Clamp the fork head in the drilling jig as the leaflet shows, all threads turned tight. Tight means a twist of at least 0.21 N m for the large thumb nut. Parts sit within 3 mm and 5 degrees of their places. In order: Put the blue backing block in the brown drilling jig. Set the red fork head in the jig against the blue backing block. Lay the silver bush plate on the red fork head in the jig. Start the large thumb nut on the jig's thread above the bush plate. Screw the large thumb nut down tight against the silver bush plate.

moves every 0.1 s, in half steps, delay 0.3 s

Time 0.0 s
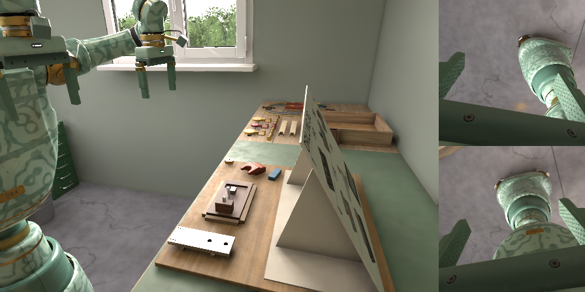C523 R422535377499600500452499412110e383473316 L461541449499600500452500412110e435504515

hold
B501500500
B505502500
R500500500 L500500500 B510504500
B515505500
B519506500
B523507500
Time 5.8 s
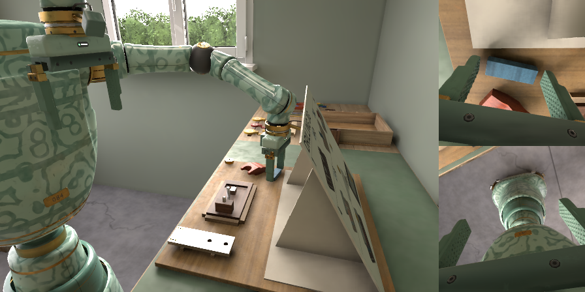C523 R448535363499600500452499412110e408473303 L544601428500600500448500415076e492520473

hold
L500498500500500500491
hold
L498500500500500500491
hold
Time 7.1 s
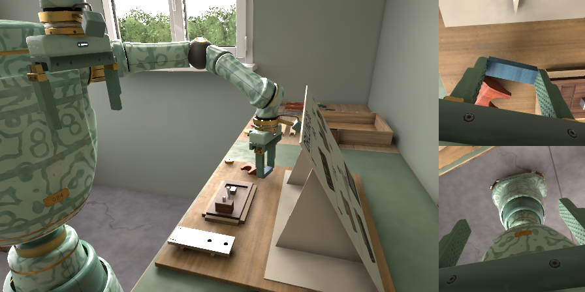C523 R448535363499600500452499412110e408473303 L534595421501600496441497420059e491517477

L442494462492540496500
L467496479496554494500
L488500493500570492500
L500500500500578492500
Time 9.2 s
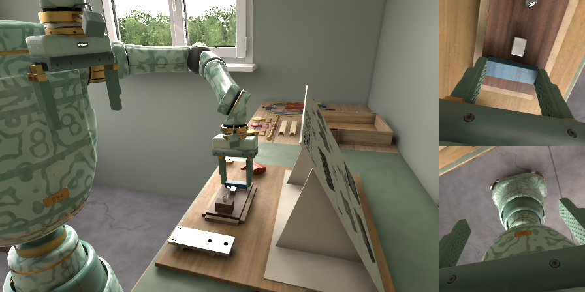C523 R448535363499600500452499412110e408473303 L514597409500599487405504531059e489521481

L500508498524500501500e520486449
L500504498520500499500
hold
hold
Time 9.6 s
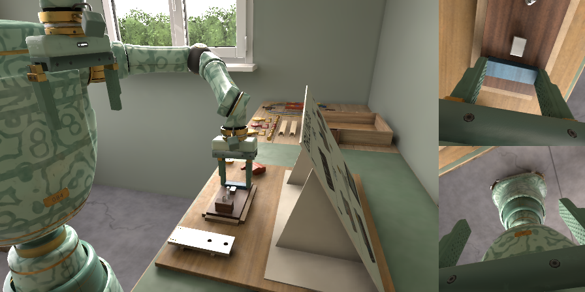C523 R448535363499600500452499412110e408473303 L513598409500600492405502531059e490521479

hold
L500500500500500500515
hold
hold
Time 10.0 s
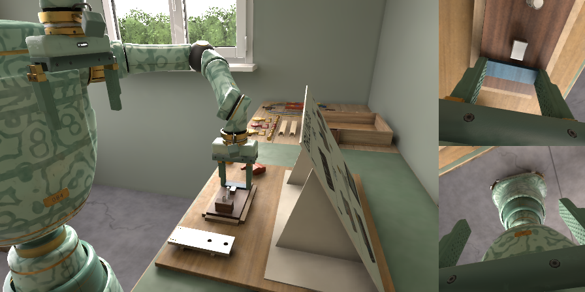C523 R448535363499600500452499412110e408473303 L513599409500600500405500531059e492519474

hold
L500496502
L509482516
L519466535500498500500
L530462559500484500500
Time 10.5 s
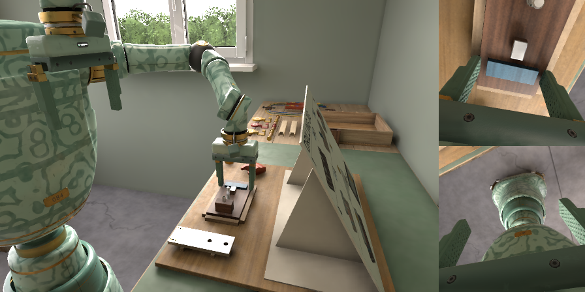C523 R448535363499600500452499412110e408473303 L513599409500600500405500531074e492519474

L539470574500468500491
L544480584500462500500
L546488584500462500495
L537500569500460500500
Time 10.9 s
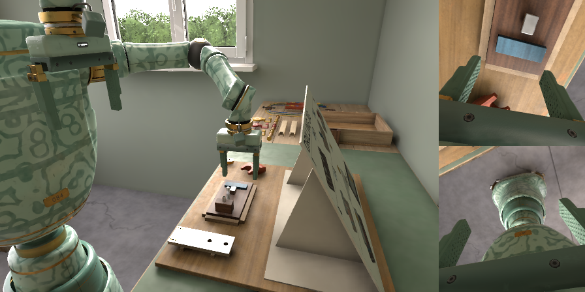C523 R448535363499600500452499412110e408473303 L518593416500600500404500526074e489517480

L526508549500456500500
L513506525500434500500
L502502508500410500500e502486496
L500500500500398500500
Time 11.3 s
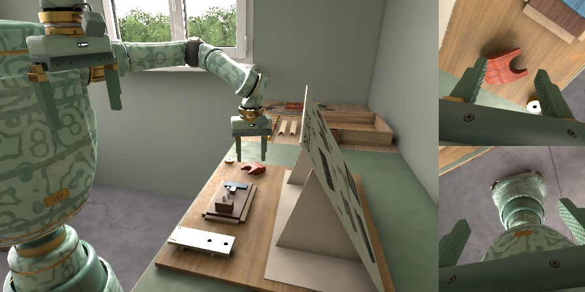C523 R448535363499600500452499412110e408473303 L527591433500600500400500497060e485516490

L500498498500394500500
L498500500500394500500
L498498498500394500500
L498498498500396500500
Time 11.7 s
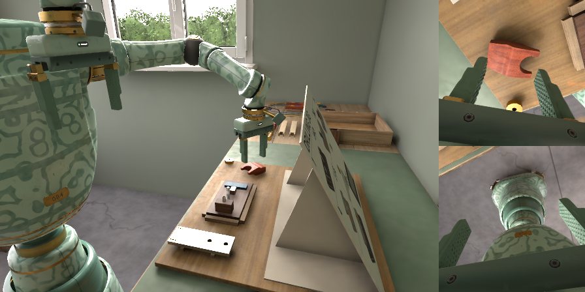C523 R448535363499600500452499412110e408472303 L529592436500600500421500439060e484515490

L498498500500394498500e502486496
L498500500500394498500
L500500500498400500500e500498500
L500508500498440500500
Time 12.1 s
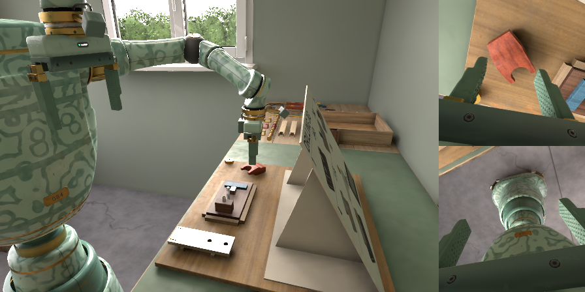C523 R448535363499600500452499412110e408473303 L529592436500600500488500401060e485513489

L500514502500478500500
L498510500
hold
hold
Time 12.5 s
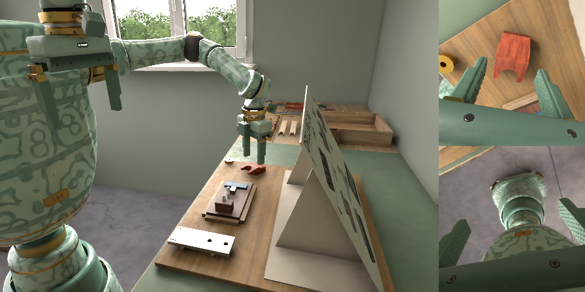C523 R448535363499600500452499412110e408473303 L529592436500600500552500415060e485512489

hold
L502516502
L504532504
L502532502
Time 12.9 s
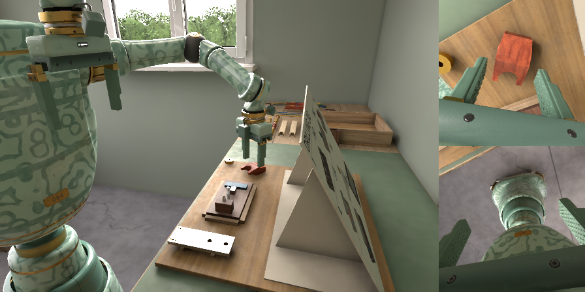C523 R448535363499600500452499412110e408473303 L529594436500600500553500415060e485513489

L500524500500502500500
L498512500
hold
hold
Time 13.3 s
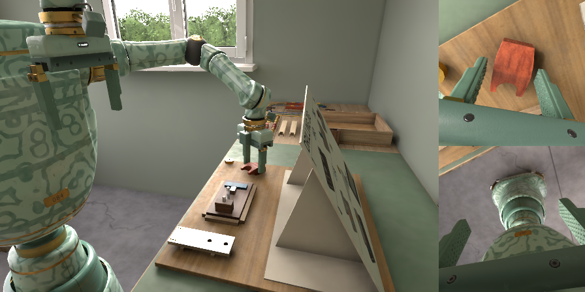C523 R448535363499600500452499412110e408473303 L530600436500600500553500415060e486515488

hold
L500498500500500500491
hold
hold
L498500500500500500491
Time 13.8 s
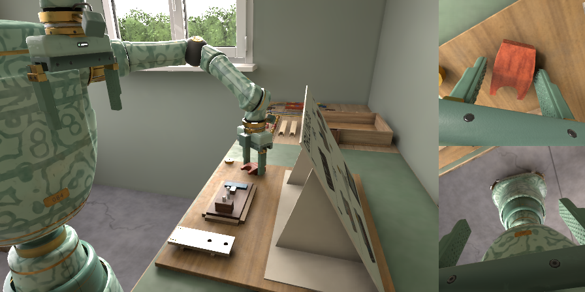C523 R448535363499600500452499412110e408473303 L529601436500600500552500415060e486515487

hold
L498500500500500500491
hold
hold
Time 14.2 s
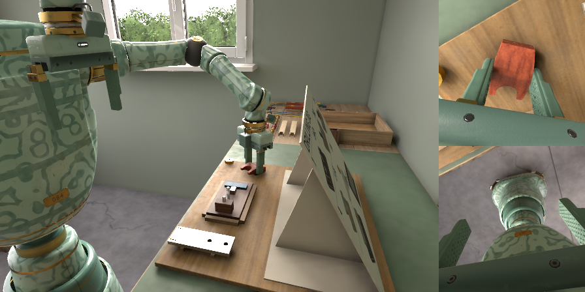C523 R448535363499600500452499412110e408473303 L529601436500600500552500415043e486515487

L498490500
L500470500
L500466500500522500500
L500482500500560500500
L500496500500586500500
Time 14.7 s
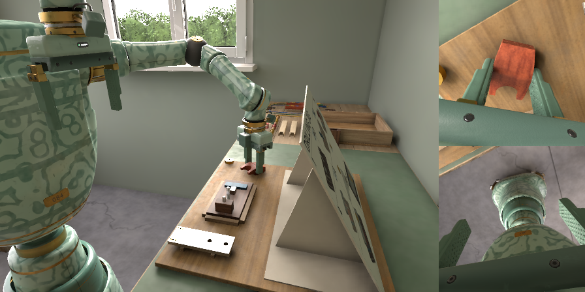C523 R448535363499600500452499412110e408473303 L529600436500600500552500415043e486515487

L500500500502596500500
L500498500502598500500
L500498500500598500500
L500498500500596500500
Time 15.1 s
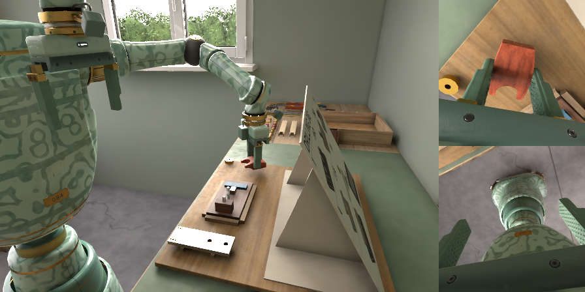C523 R448535363499600500452499412110e408473303 L529596436500600500516500401043e485515489

L498498502500596500500
L498498500500596500500e500500500
L498500500502598500500
L493492486502586500500
